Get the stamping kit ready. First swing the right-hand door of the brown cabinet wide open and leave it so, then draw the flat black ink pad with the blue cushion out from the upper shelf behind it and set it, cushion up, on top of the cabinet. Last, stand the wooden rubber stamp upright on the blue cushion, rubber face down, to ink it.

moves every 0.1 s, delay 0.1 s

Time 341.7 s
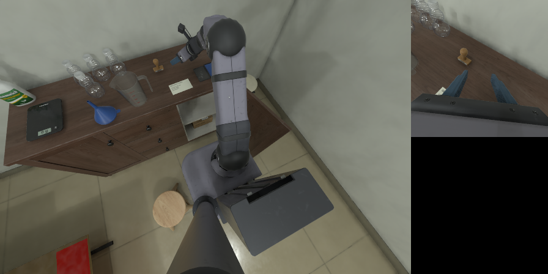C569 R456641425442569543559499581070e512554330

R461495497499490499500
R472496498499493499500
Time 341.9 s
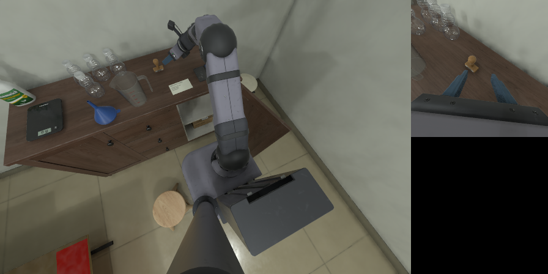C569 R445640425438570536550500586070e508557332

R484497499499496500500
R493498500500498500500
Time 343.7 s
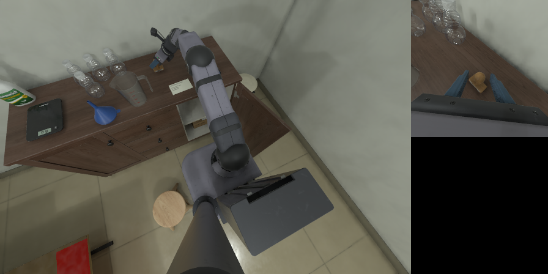C569 R424651429437571531544500590064e497575341

R500500500500500500460
R500500500500500500460
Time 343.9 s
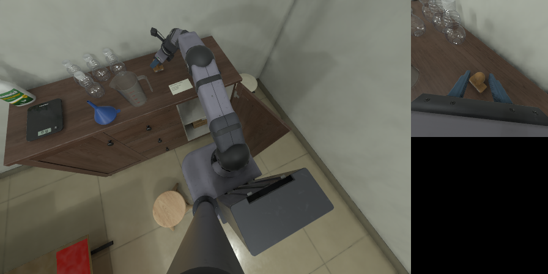C569 R424651429437571531544500590040e497575340

R500500500500500500470
hold
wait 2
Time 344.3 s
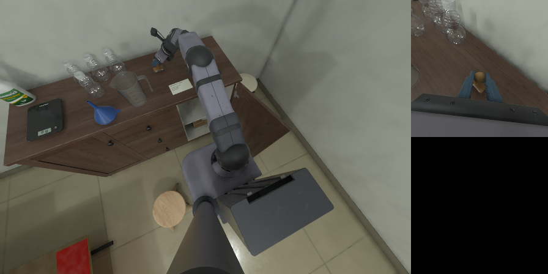C569 R424651429437571531544500590030e497575341

hold
R501490500
R504480499500502500500
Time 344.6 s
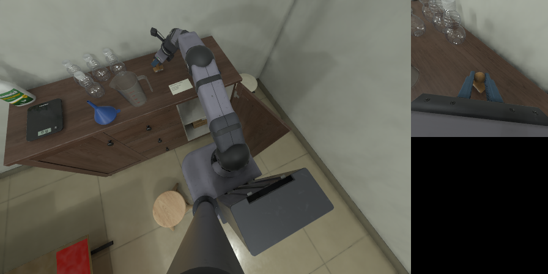C569 R424651429437571531544500590030e497575340

R516475497500507500500
R529478495500512500500
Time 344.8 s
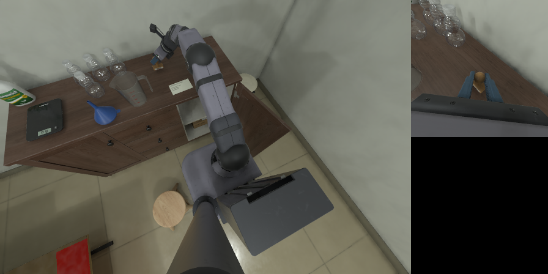C569 R425646428437571532546500589030e498572339

R540487492500515500500
R545496489500518500500
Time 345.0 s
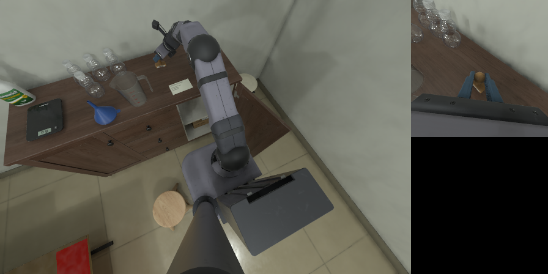C569 R432641428440570539555500584030e500564335

R546500487500519499500
R545500488500519499500
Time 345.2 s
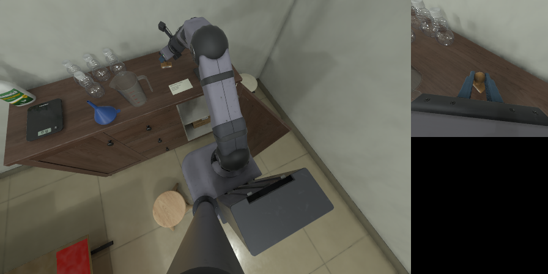C569 R442641425446570547566500575030e504556330

R543500490499519500500
R543500492499519500500
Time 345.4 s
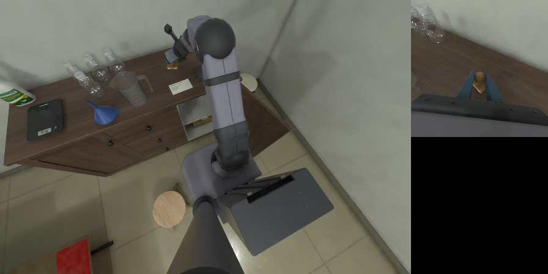C569 R452641423454570554576500565030e506550325

R542500494500519500500
R541500495500519500500
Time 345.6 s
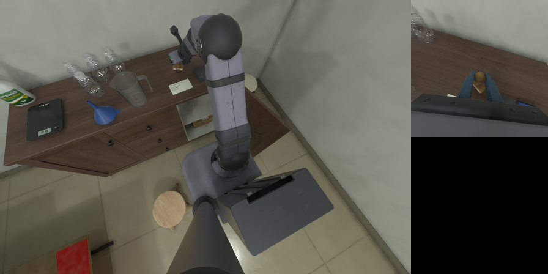C569 R461640421461571559584500554030e509547320

R539500498500519500500
R537499500500518500500
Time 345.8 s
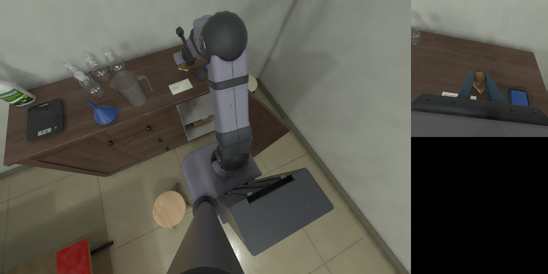C569 R469640420470570564591501542030e510544317

R533499502500516499500
R529499502500515499500
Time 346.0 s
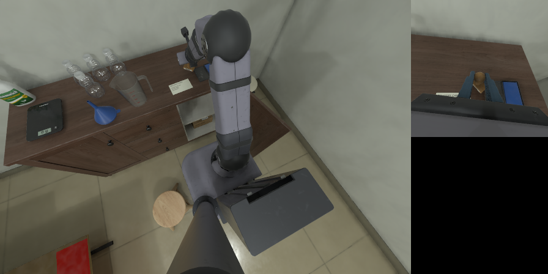C569 R477640421478570568595500530030e511543315

R528499502499515499500
R531498504499517500500
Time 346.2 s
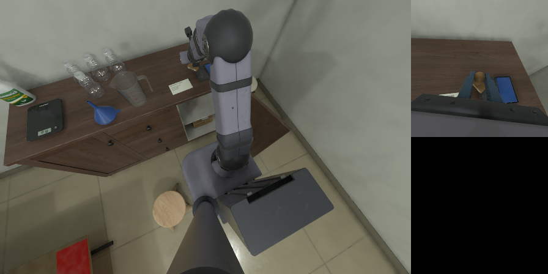C569 R483639421486570570598500519030e512542314

R533497506499518500500
R533497507499519500500
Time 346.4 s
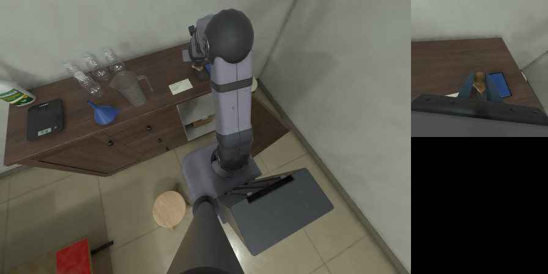C569 R490639422495571571600500506030e512542314

R532496508500519500500
R530496509500519500500
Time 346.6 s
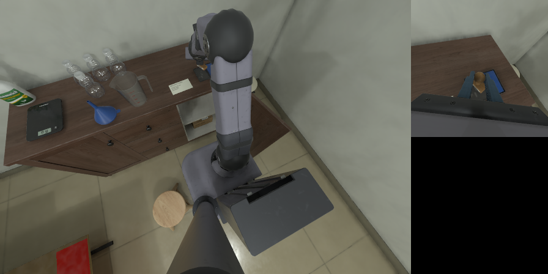C569 R497638424505571570600500492030e512542314

R529497510500519500500
R529503510500519500500
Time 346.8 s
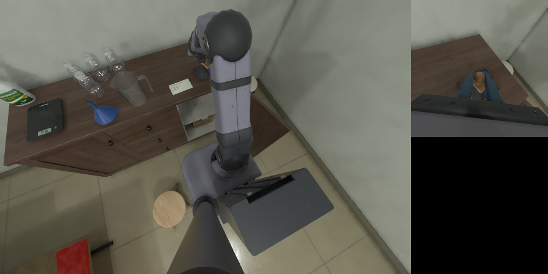C569 R503637426515571569598500479030e512543316

R525510509500517499500
R515516505500511499500
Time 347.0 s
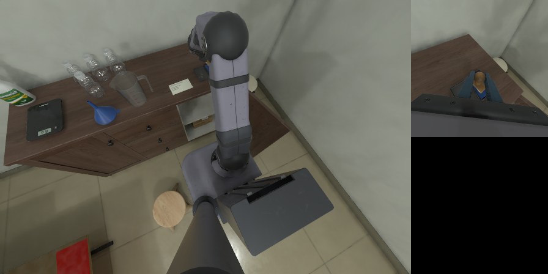C569 R509639428524571566594500465030e511545319

R506518502501505500500
R502512501501501500500
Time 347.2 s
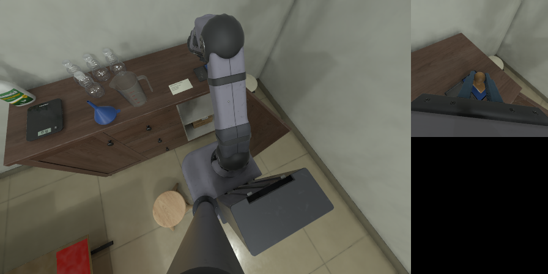C569 R512642429529571564591499459030e510548322

R501505500
hold
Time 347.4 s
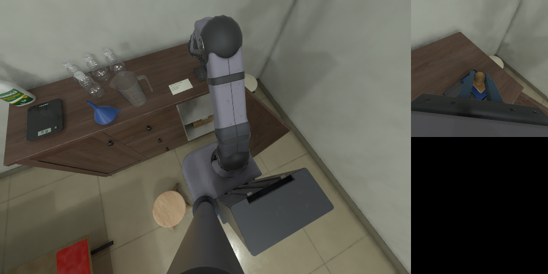C569 R512645429529571564591500459030e510549324

R499500500
hold
hold
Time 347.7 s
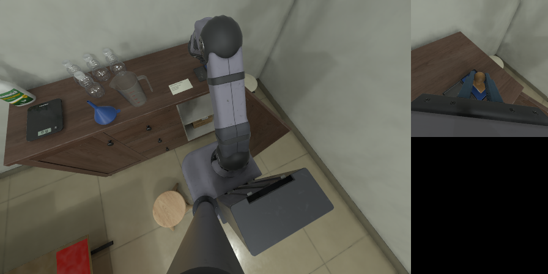C569 R512645429529571564591500459030e510549324

R500501500
R500502501
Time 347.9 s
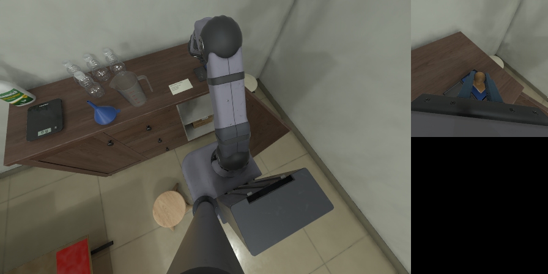C569 R512645429529571564591500459030e510549324

R500504502
R500505503
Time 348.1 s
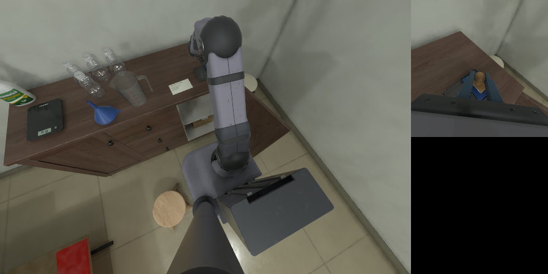C569 R512645429529571564591500459030e509549324

R500505502
R500505502
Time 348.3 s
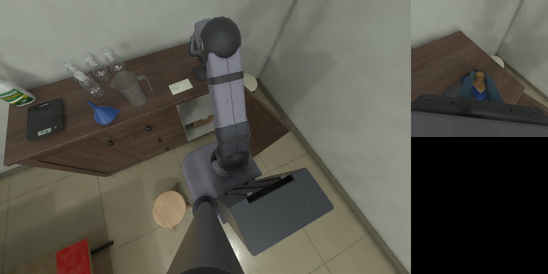C569 R512647430529571564591500459030e509550325

R499505501
R500505500
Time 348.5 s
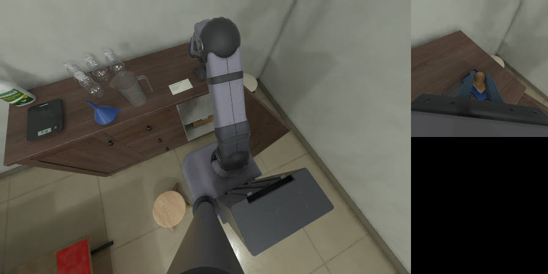C569 R512647430529571564591500459030e509551326

R500500500
hold
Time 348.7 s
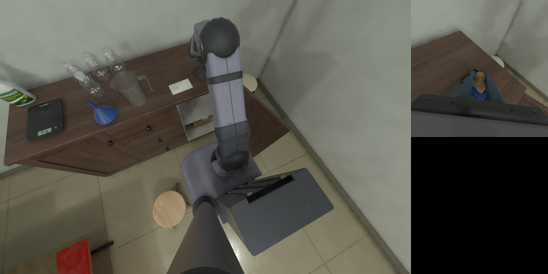C568 R512647431530571564591499459030e509551326

hold
hold
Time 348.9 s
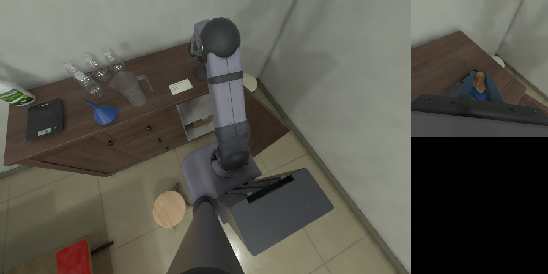C569 R512647430529571564591500459030e509551326

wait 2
R500500500500500500536
hold
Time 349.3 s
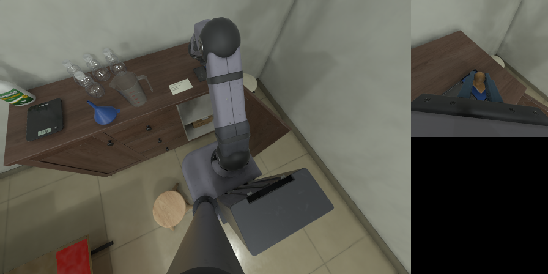C569 R512647430529571564591500459030e509551326

hold
hold
